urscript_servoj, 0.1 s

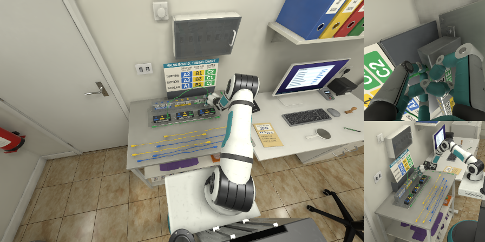R joints 24 61 89 -43 -37 -85, 793 -212 943, 88 6 -48, -20 95 -26, 16, tips 0 -8 144, 26 -8 108, 16 21 108, -9 10 144, 20 7 93. Torso joints 795. Base. Camera 14 172 1732, 58 -12 -81, -20 -98 0
servoj([0.4177, 1.0691, 1.5606, -0.7449, -0.6500, -1.4787])
rq_move(230)
set_thumb([0.000, -0.008, 0.144])
set_index([0.026, -0.008, 0.108])
set_middle([0.016, 0.021, 0.108])
set_ring([-0.009, 0.010, 0.144])
set_little([0.020, 0.007, 0.093])
set_torso([0.795])
set_base([0.000, 0.000, 0.0000])

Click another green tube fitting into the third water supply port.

servoj([0.4263, 1.0678, 1.5560, -0.7828, -0.6517, -1.4266])
rq_move(254)
set_thumb([0.000, 0.011, 0.130])
set_index([0.026, -0.008, 0.109])
set_middle([0.016, 0.022, 0.108])
set_ring([0.001, -0.004, 0.135])
set_little([0.020, 0.007, 0.094])
set_base([0.000, 0.000, -0.0003])
